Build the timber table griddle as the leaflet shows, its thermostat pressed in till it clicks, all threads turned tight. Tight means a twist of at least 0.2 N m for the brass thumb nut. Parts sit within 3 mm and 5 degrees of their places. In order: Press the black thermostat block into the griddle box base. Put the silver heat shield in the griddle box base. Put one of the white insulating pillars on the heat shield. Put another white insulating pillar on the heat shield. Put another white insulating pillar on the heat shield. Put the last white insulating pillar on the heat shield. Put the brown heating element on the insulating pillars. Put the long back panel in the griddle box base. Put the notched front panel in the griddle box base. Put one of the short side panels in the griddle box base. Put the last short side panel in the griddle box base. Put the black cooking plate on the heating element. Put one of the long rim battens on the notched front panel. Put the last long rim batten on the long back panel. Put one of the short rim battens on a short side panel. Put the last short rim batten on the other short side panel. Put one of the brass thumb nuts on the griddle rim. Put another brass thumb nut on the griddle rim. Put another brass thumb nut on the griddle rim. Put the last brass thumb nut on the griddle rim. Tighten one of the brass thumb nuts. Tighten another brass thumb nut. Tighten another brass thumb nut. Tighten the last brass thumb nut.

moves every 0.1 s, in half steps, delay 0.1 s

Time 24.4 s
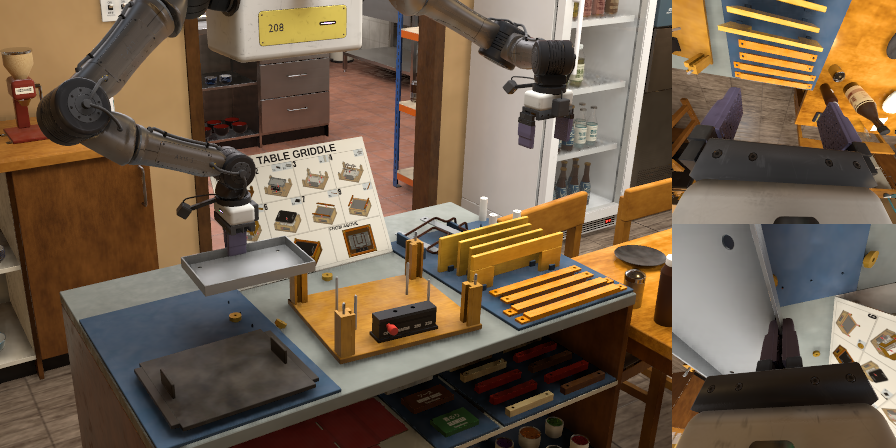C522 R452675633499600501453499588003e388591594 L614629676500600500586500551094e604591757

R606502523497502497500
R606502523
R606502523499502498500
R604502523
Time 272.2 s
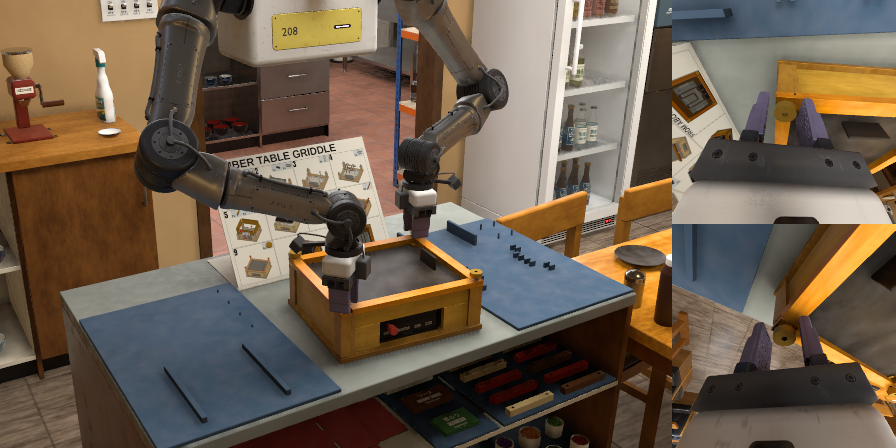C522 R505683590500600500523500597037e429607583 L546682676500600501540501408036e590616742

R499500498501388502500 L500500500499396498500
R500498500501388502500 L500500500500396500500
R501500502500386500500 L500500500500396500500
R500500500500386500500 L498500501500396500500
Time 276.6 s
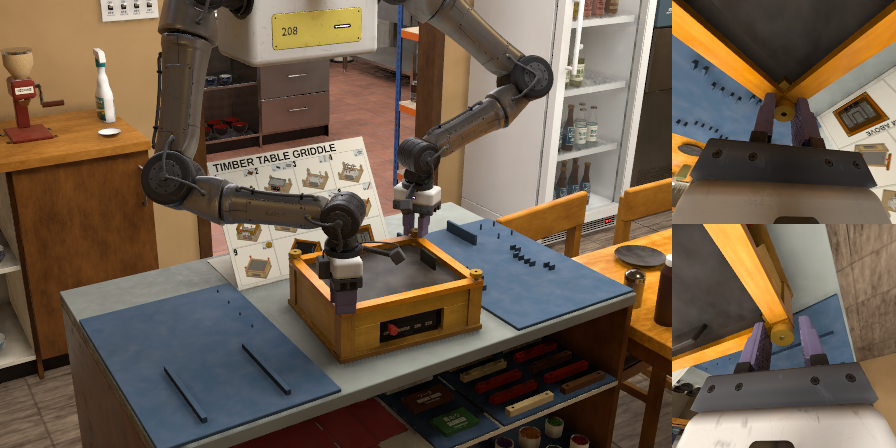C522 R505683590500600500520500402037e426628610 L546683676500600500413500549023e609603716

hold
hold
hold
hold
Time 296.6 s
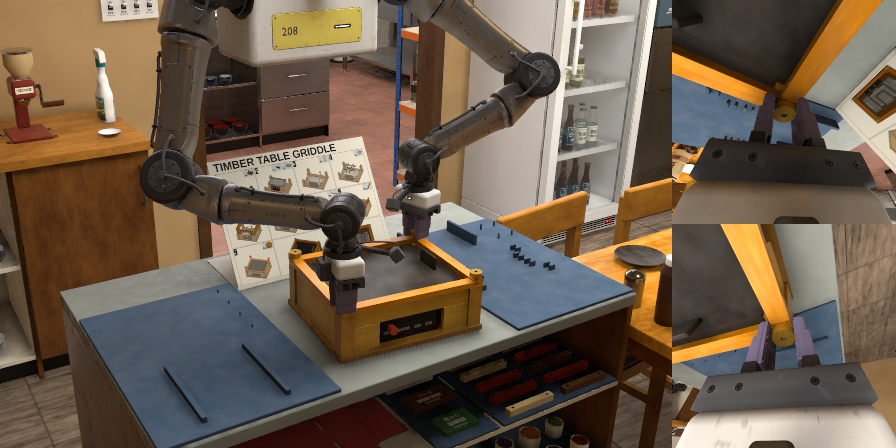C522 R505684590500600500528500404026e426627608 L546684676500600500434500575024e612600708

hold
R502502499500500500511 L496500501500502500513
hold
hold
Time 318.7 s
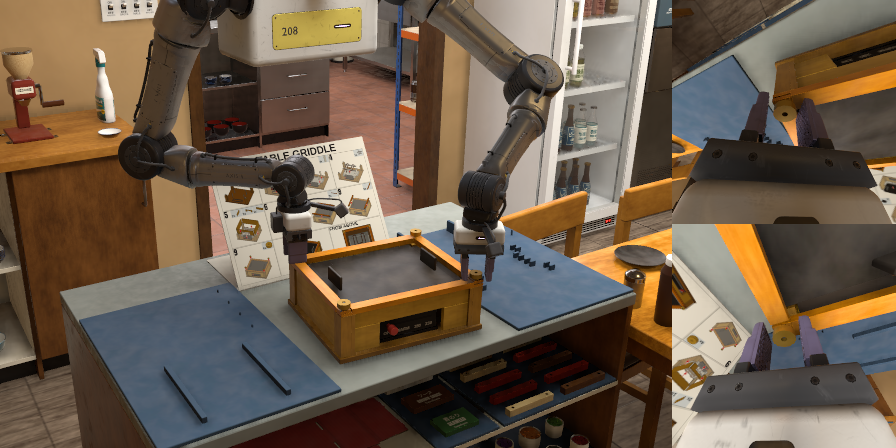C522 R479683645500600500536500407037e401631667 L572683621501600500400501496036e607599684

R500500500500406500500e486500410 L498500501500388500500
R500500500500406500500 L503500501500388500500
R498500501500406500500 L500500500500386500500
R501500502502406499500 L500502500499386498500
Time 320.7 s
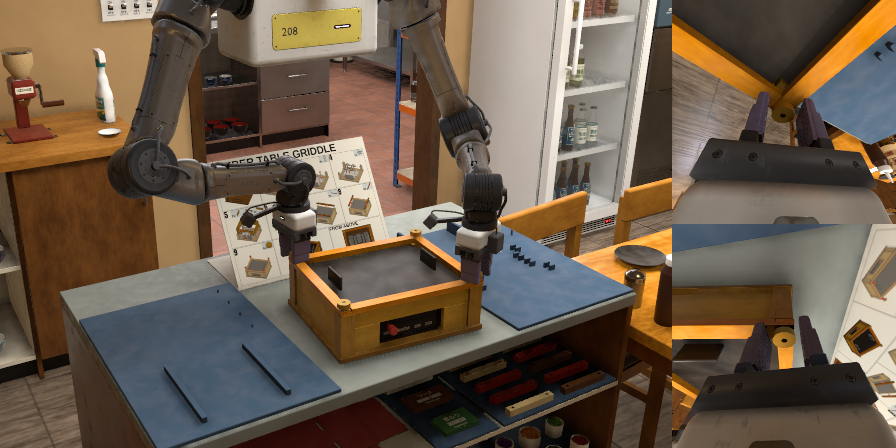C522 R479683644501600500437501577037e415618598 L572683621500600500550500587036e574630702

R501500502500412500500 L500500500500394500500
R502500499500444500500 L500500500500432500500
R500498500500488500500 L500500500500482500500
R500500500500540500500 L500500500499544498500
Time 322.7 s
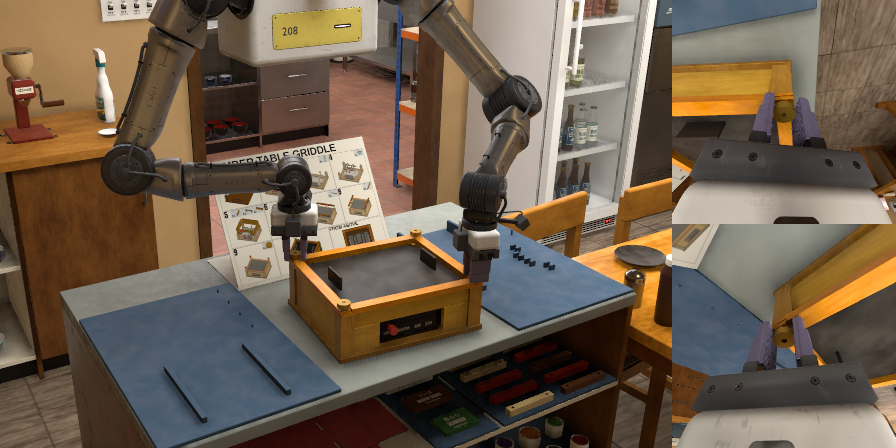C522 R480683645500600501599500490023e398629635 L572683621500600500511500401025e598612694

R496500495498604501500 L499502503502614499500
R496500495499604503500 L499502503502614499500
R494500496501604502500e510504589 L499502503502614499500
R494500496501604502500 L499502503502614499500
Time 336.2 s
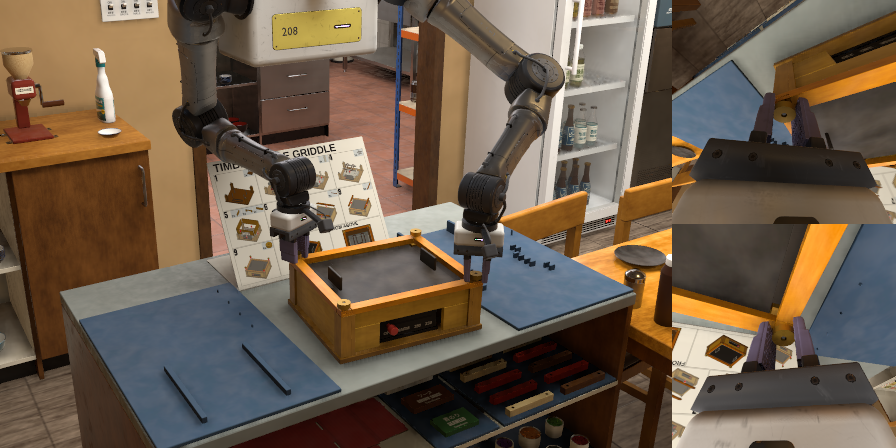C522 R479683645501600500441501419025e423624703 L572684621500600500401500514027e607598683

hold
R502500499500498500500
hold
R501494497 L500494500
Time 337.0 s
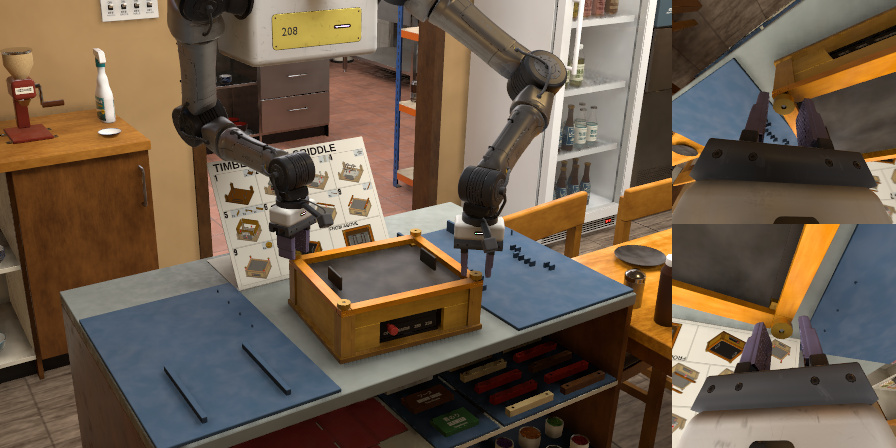C522 R479679645501600500442501418036e424623704 L572679621500600500401500515036e609596684

R499444498e490502495 L499444498
R499430498e492500496 L501428497
R500424500e505500503 L500422500
R503434501e512500505 L500434500
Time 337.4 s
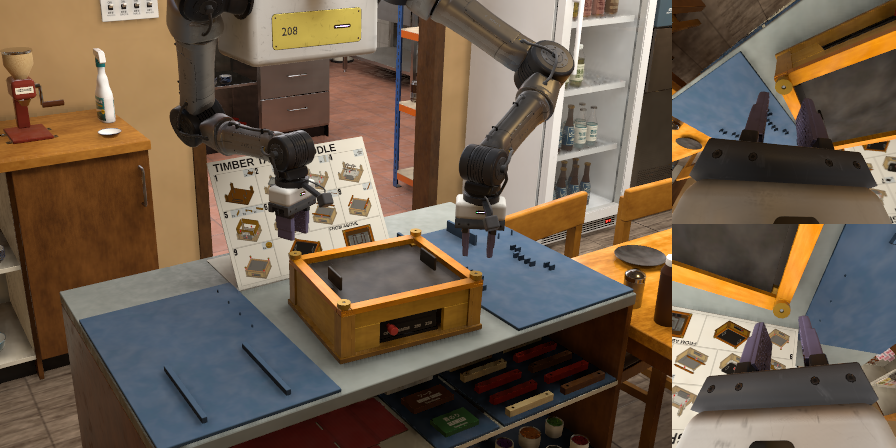C522 R479665644501600500442500418036e423623704 L572665621500600500401500515036e613590685

R503454501e511500503 L500454500
R500474500e506500500 L498476501
L500490500
hold
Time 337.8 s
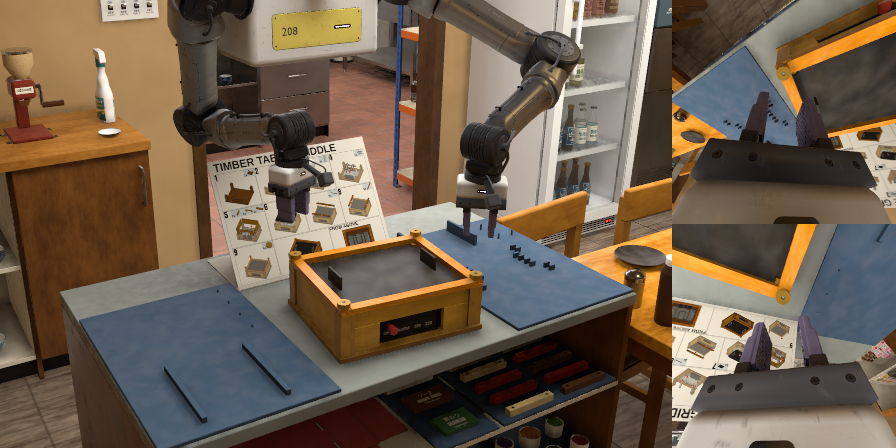C522 R479659645501600500442501418036e424623704 L571659621500600500401500515036e615587685

hold
hold
hold
hold
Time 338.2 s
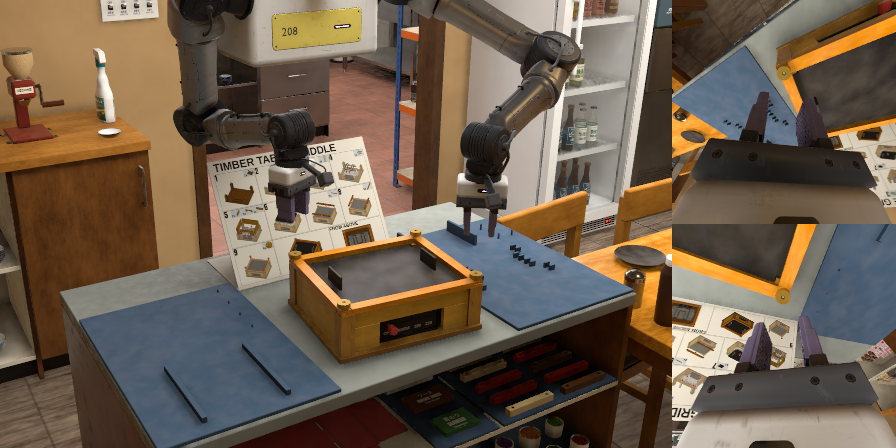C522 R479659645500600500442501418036e424623704 L572659621500600500401500515036e615587685

hold
hold
hold
hold
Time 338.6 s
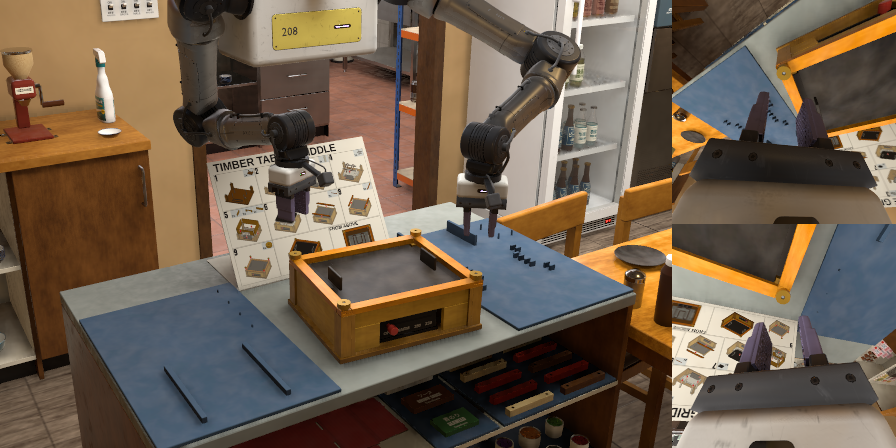C522 R479659645500600500442501418036e424623704 L572659621500600500401500515036e615587685

done
